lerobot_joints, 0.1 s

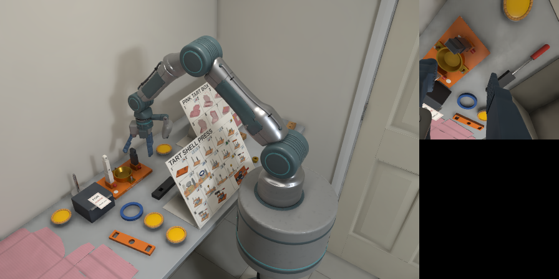R joints 15 44 93 3 46 -120, 599 -136 141, -5 6 -100, -97 -23 3, 89. Torso joints 310. Base. Camera -8 939 1119, 24 -76 -60, -96 -30 0
{"j1.pos": 14.5, "j2.pos": 44.3, "j3.pos": 92.7, "j4.pos": 3.4, "j5.pos": 46.3, "j6.pos": -120.4, "grip.pos": 98, "t1.pos": 309.7, "forward.pos": 0.0, "left.pos": 0.0, "turn_left.pos": 0.0}

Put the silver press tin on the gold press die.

{"j1.pos": 18.6, "j2.pos": 38.2, "j3.pos": 97.2, "j4.pos": 4.7, "j5.pos": 49.5, "j6.pos": -117.7, "grip.pos": 98, "t1.pos": 309.6, "forward.pos": 0.0, "left.pos": 0.0, "turn_left.pos": 0.0}
